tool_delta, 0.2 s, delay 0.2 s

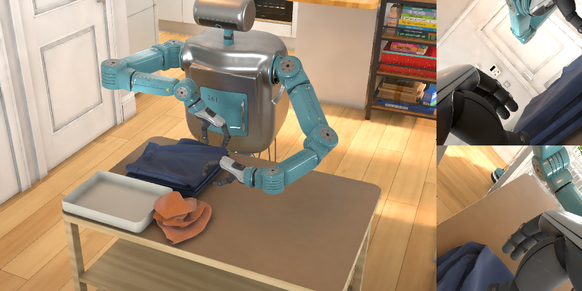R -12 935 1772, 0 100 0, 94 0 -33, 46, tips 15 16 125, 21 77 125, 4 77 125. L -21 954 1564, -68 67 31, 60 75 -28, 30, tips 15 -24 124, 21 -69 125, 4 -69 126. Base. Camera 1829, 0 47 88, 100 0 0

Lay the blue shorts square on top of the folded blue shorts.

R502493493500501467499t500500500i500500500m500499500 L500500500500500500501t500501500i500500500m500500500 B500500500
